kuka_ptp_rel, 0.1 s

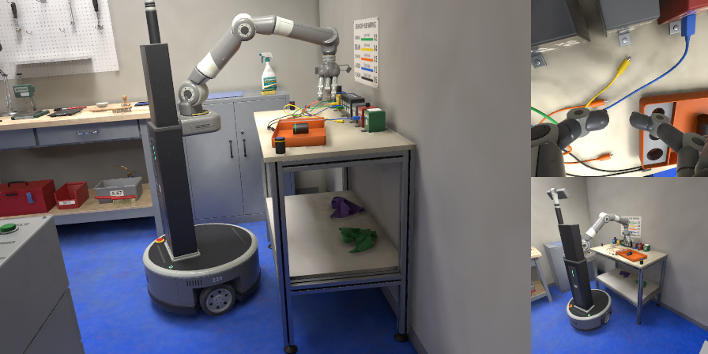R joints 37 40 25 70 -49 92 86, 640 -269 968, -9 -8 -99, -56 -82 11, 26, tips 0 -26 158, 30 125 157, 0 23 160, -30 125 157. Torso joints 661. Base. Camera -406 -2128 1274, 33 89 -30, 93 -37 -8

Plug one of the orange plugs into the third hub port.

PTP_REL {A1 -0.57, A2 1.99, A3 -0.92, A4 -1.95, A5 -0.34, A6 -0.16, A7 1.26}
